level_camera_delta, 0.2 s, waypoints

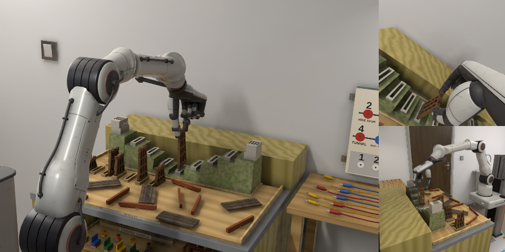R -7 554 1707, 3 100 9, 43 -9 90, 23, tips 21 35 176, 22 95 178, 9 64 89, -15 60 80, -31 60 73. Base. Camera 1597, 1 30 95, 100 -3 0

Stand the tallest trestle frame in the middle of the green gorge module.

R500502500500500500485t502519495i503481495m500500500r500500500l501500501 B500500500
